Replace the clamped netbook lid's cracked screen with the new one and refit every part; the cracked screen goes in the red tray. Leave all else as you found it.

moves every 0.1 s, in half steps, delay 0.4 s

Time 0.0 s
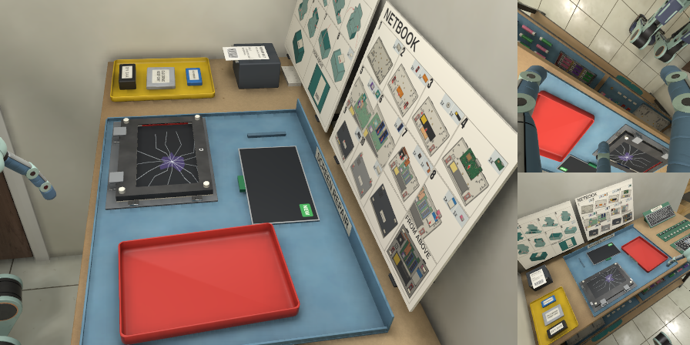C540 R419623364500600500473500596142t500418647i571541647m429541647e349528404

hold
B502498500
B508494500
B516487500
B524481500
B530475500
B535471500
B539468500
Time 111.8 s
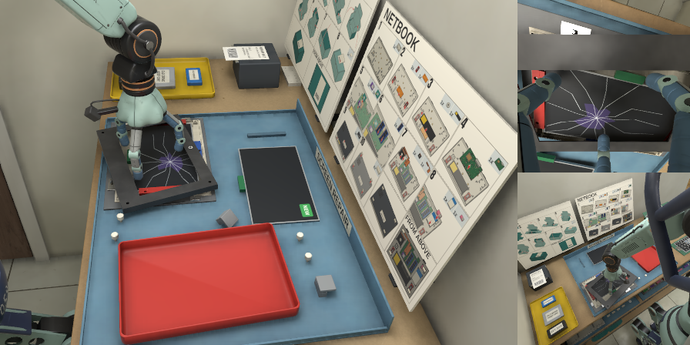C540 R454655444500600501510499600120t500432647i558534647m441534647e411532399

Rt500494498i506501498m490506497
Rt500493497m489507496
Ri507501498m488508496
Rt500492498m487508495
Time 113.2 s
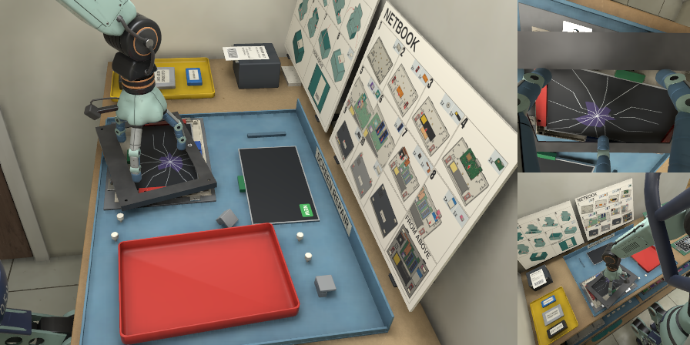C540 R454653444501600501510499600132t500424647i565539647m439535649e410532398

Ri511499497m474516487
Rt500493498m473517486
R504500503i512498496m472517485
R517500512499504498500m471518484
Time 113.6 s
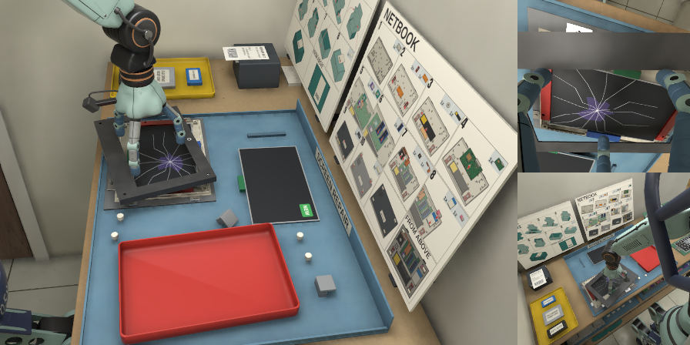C540 R454650444500600501510499600132t500424647i565539647m439535649e409531397

R534500524499508498500i513498496m470518483
R557502539500512500500m469518482
R574502553500514500500m468519482
R581500559500516500500i514497496m467519481
R581500559500516500500m466520480
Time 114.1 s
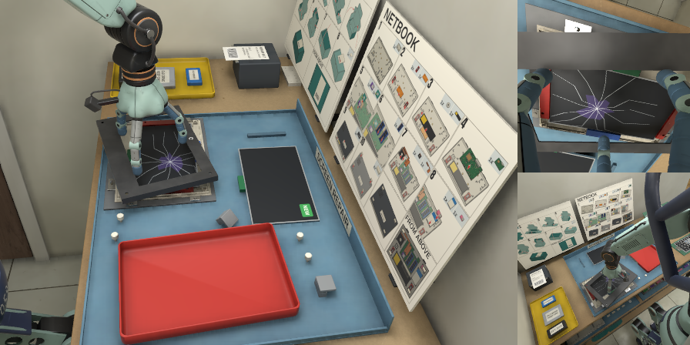C540 R456650445501600500511500599132t500425647i565540647m439536649e409531398

R581500559500516500500i515496496m465520479
R580502561500516500500m464520478
R579502564501516497500i515496495m463521477
R578502565501514497500i516496495m462521476
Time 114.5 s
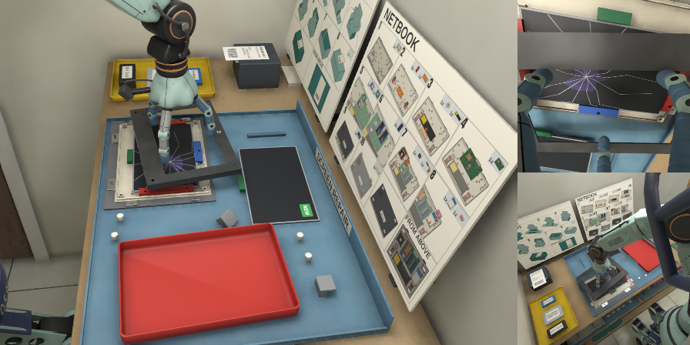C540 R471650456500600500521500598132t500425647i565540647m439536648e419538407

R569502571502512499500i516495495m462522476
R563502576504512500500i517495495m461522475
R553504579504510500500
R543504577505506497500m460522474
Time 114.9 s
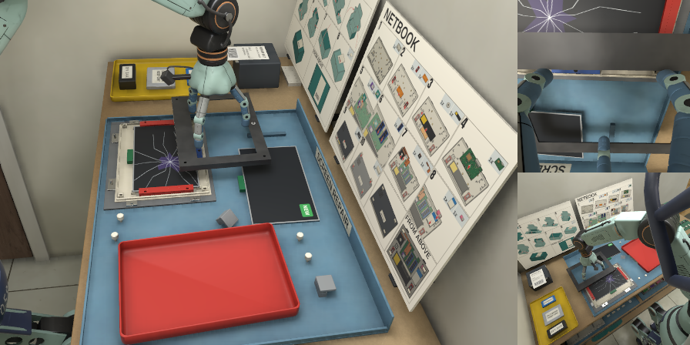C540 R488650469500600499533501594132t500425647i565540647m439536648e431550417

R533502564i518494494m460523473
R522500547504502498500
R511500523i519494494m460522473
R504500509
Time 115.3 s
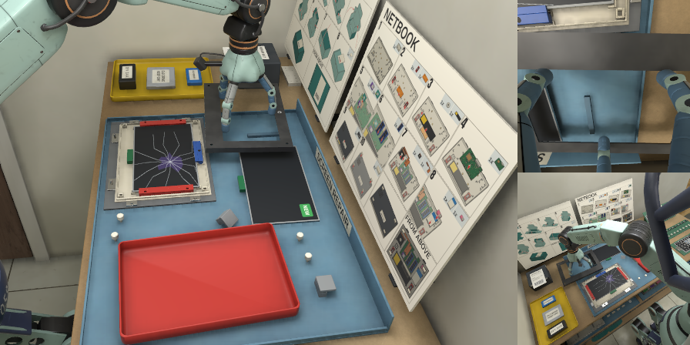C540 R502651485499600500541500591132t500425647i565540647m439536648e440567428

Ri519493494
Rm459522474
R500502500i520493493
R504516503500498500500
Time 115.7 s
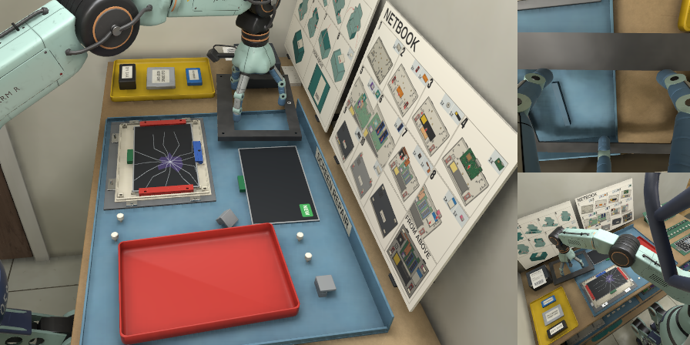C540 R507652495500600502543498590132t500425647i565540647m439536648e444581435

R506530504501498502500
R504536505i521492493
R501530502
R500518500m459522473
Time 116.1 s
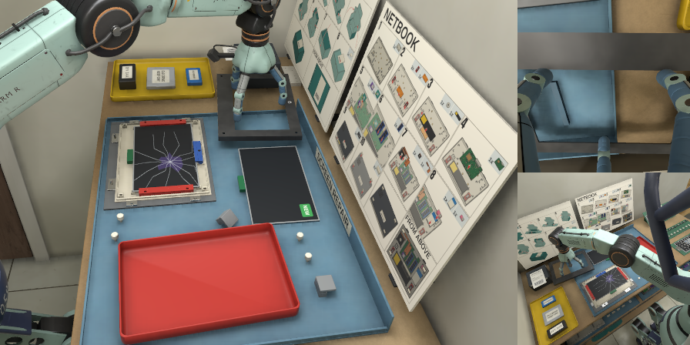C540 R507652495500600503543498590132t500425647i565540647m439536648e444581435

Ri521492493
hold
R497514499497498499500i522492493
hold
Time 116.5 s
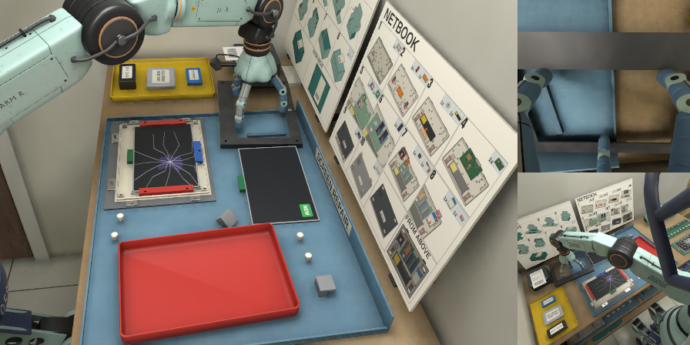C540 R508657496499600503542498591132t500425647i565539647m439536648e445584436

Rm458521473
Rt500502499i507492497m480509490
R500508500t500511500i494492499m499499497
R500504500i491493500m503497498
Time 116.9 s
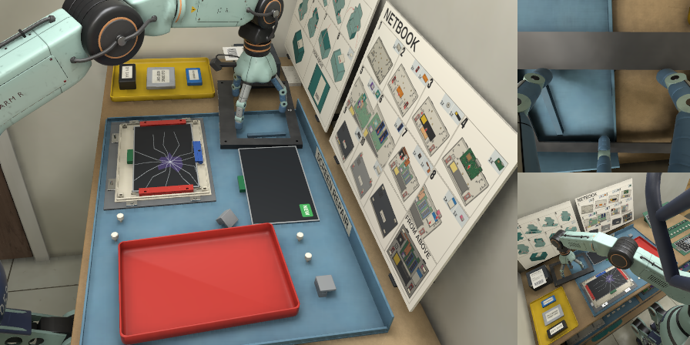C540 R508657496499600504542497591132t500425647i566539647m440536648e445585436

R500500500t500504500i494496501
Rt500499500i494499501m505497501
Rt500499500
Rt500501500i497499500
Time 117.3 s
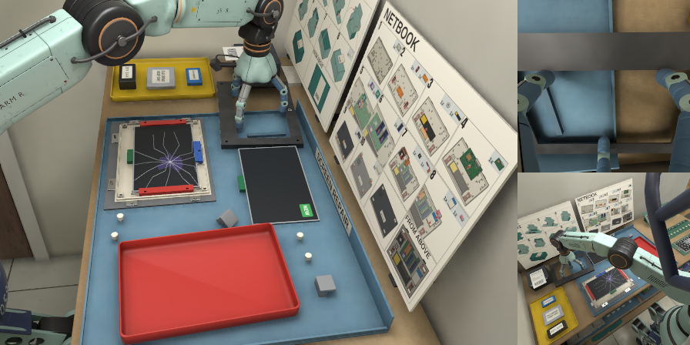C540 R508658496499600503542498591126t500431647i563535646m439535646e445585436

R500492500t500503500
R499484498t500509501i487493501m514492501
R500476500t500528499i464479495m537479495
R500472500t500506500i492495500m508496500
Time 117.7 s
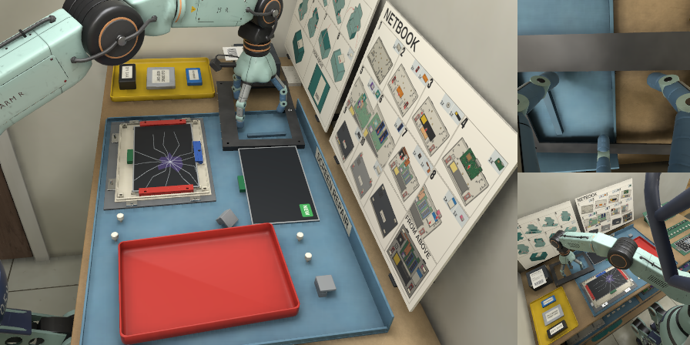C540 R508658496499600503541498591116t500433647i556533647m444532647e445585436

R500482500t500492499i512507499m487508499
R500494500
hold
hold
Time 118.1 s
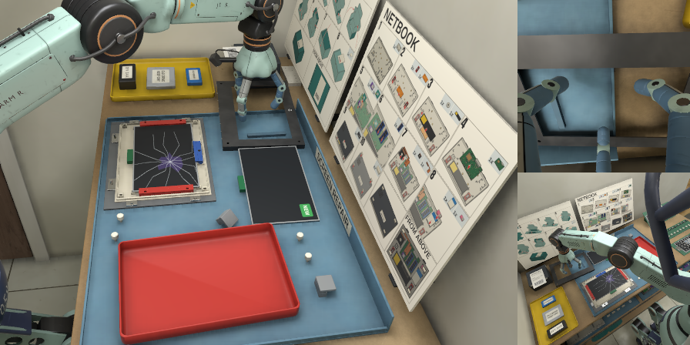C540 R508655496499600503541498591088t500444648i543525647m457524647e445584436

hold
hold
R486498480499486498500t500497500i503502500m497501500
R472498456501468497500t500495500i505503500m496502500
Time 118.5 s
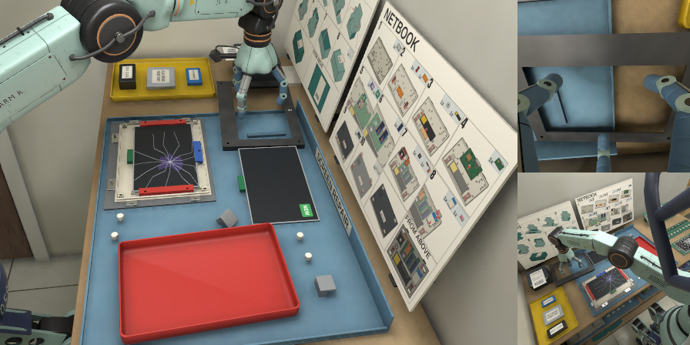C540 R508652496499600503541498591110t500437647i554531647m445532646e444583436

R455496429500450496500
R442498410499436494500
R434498399501428493500m499501500
R429500392502424495500
R428502390501422497500
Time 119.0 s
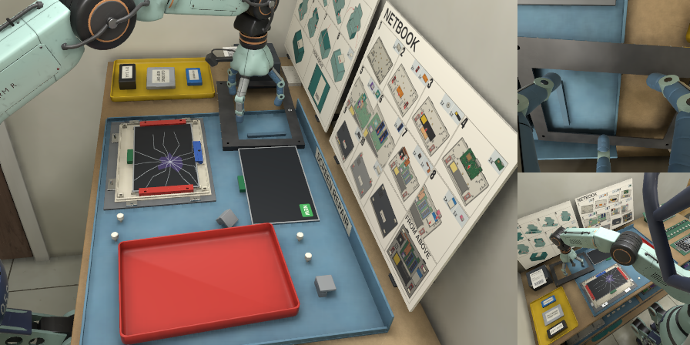C540 R505652492500600503530497595117t500434647i557533646m443533646e442574432

R430502390501422497500
R430500390503422496500
R430500390503422496500
R430500391504422498500
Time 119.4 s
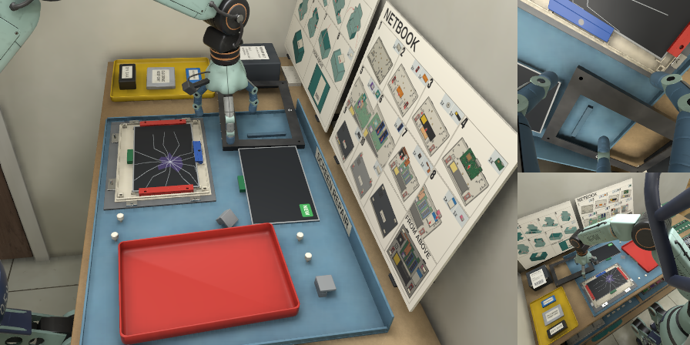C540 R492652471504600506479495598121t500432647i559535646m441534646e431550417

R435502400504426498500
R452512428502446499500
R473522457501468502500
R490518483499486503500
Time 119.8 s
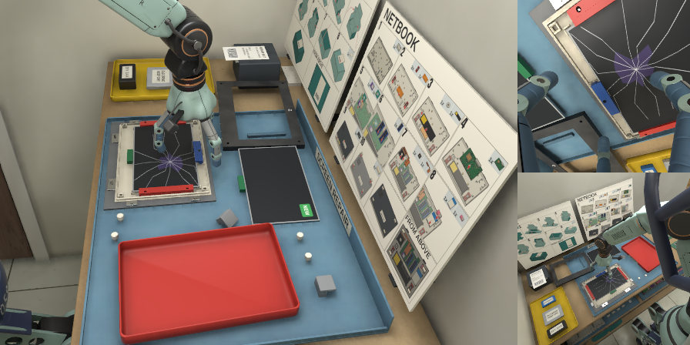C540 R476652447503599511428495569122t500431647i559535646m441534646e419536401

R497508495
hold
hold
R501508502
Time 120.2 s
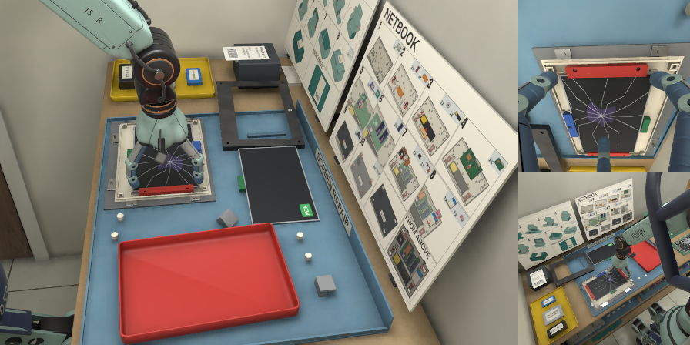C540 R465654432499599515407494535122t500431647i560535646m441534646e412531393

R500514504
R499516503
R500514500
R500508500
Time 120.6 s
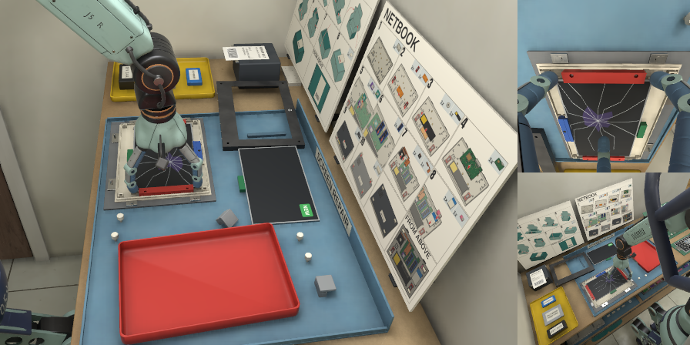C540 R465655431498599514406493534122t500431647i560535646m441534646e413532393

Rt500499500
hold
hold
Rt500512502i492495501
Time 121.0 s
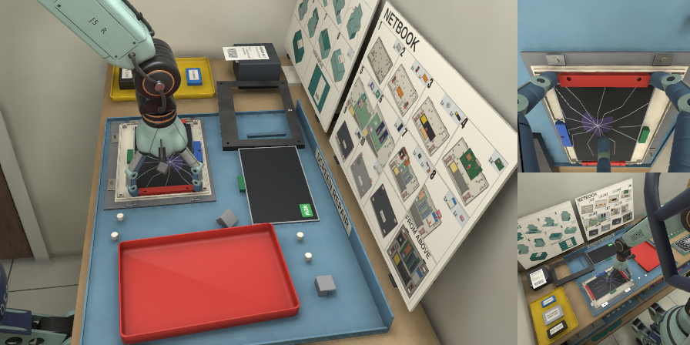C540 R465658431498599514406493534121t500432647i559535646m441534646e415533395

hold
hold
Rt500508501i494494501
hold
hold
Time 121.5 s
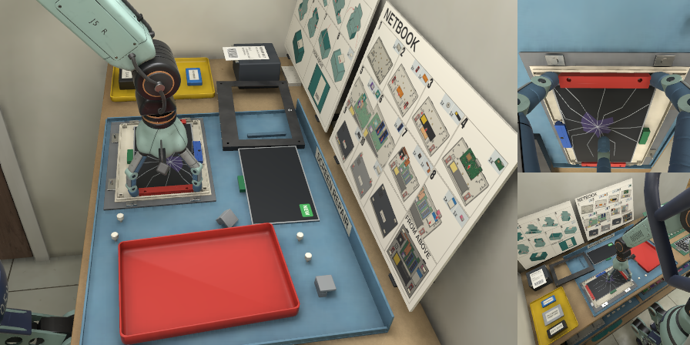C540 R465658431498599514406493534120t500433647i559535646m441534646e415533395

hold
hold
Ri493494502
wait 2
R500500500
R502500499
R502496499
R500492500
R500488500
R500486500
R500490500
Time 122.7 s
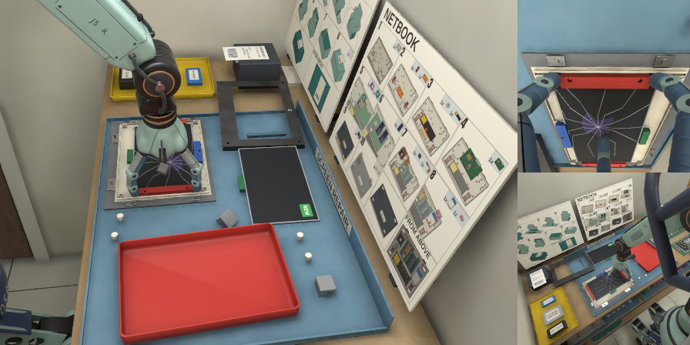C540 R465658431498599514406493534118t500435648i558535647m441534646e415533395

hold
hold
R501486497500512500500
R502474490500526500500
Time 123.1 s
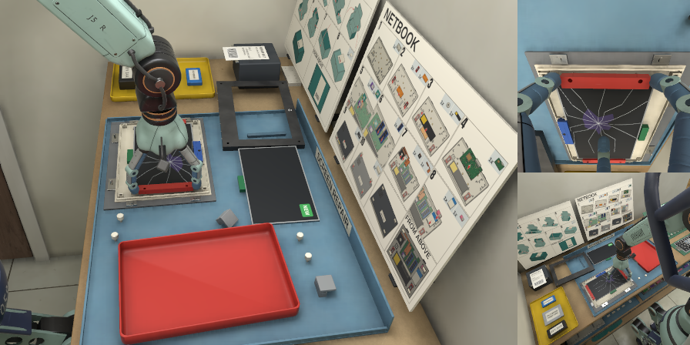C540 R465656431498599514406493534118t500435648i557536647m441534646e413532394

R503478483500548500500
R503490479500568500500
R504496476500578500500
R506498475500580500500
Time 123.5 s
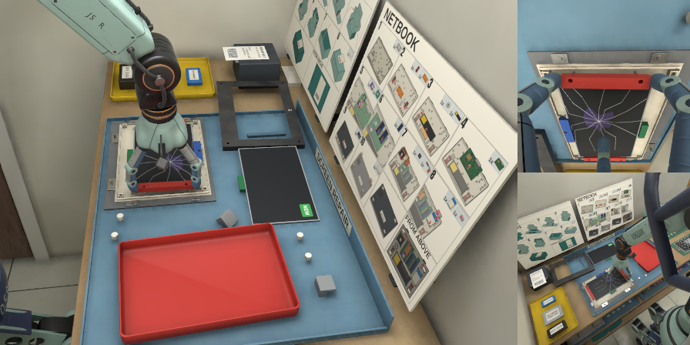C540 R465654431498599514407493537118t500436648i557536647m441534646e412531393

R503500474500582500500
R504500476500580500500
R504500476500580500500
R506500475498582501500
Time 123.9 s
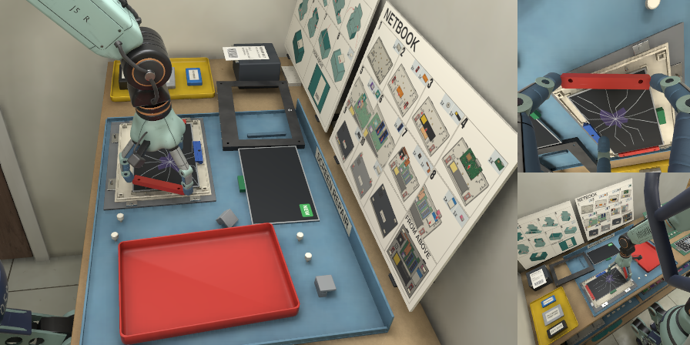C540 R466651427505599513433493574118t500436648i557536647m441534646e407529390

R506500475498584501500
R504500476500582500500
R504500476500582500500
R506500475500582500500
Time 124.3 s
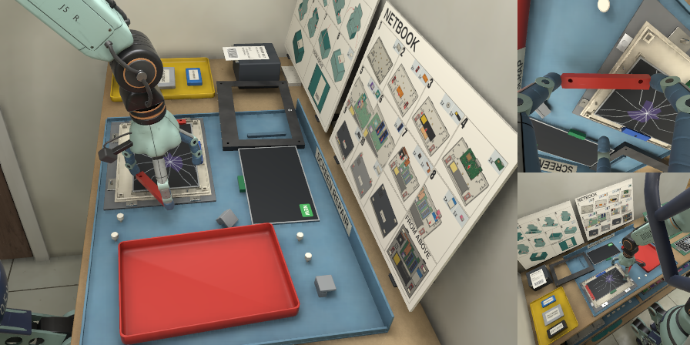C540 R467651421512599508487494599118t500436648i557536647m441534646e405528389

R506500475499582498500
R506500475499582498500
R506500475500582500500
R506500475500582500500
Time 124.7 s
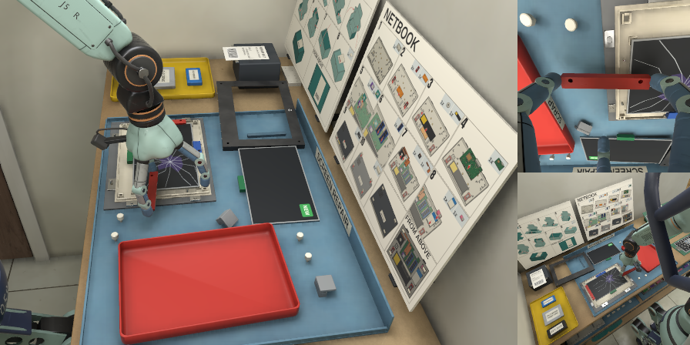C540 R468651416514599500540494591118t500436648i557536647m441534646e405528389

R506504475500582500500
R508508474500582500500
R506518475500576500500
R506528480500566500500
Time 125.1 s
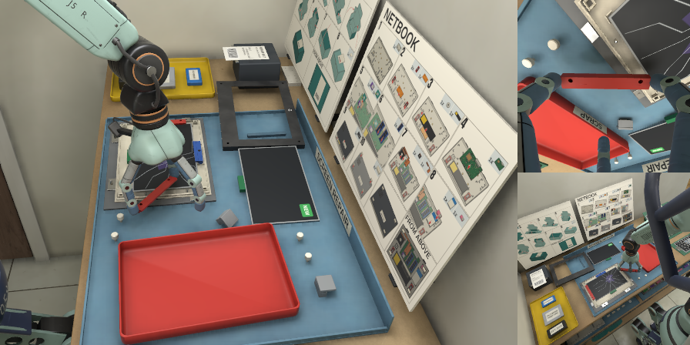C540 R470651409511599491589494544118t500436648i557536647m441534646e406529390

R503536488500542500500
R502534495500518500500
R499520498
hold
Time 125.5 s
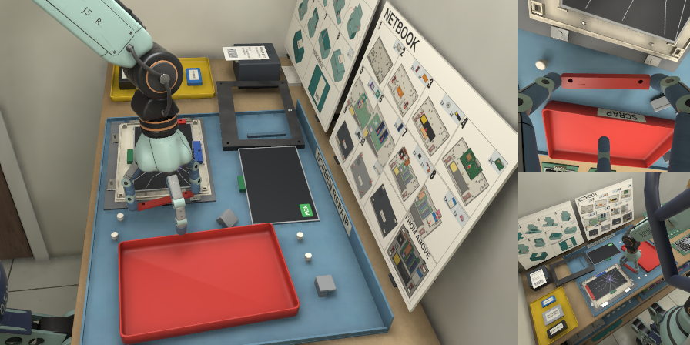C540 R471653404504599486599494486118t500436648i557536647m441534646e411531391

hold
R500500500
Rt500505501i495495501
Rt500502500i498498500
